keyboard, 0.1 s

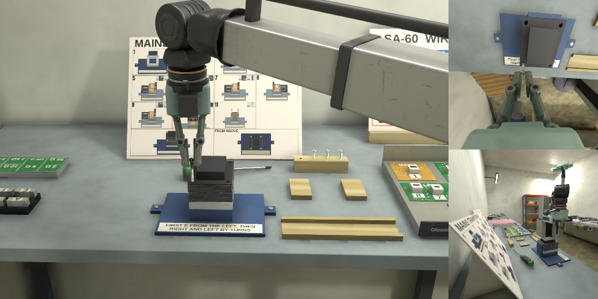R -64 361 773, 0 100 0, 100 0 5, 8. Base. Camera 505, -1 41 91, 100 2 0

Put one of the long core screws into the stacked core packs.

> f6 x8
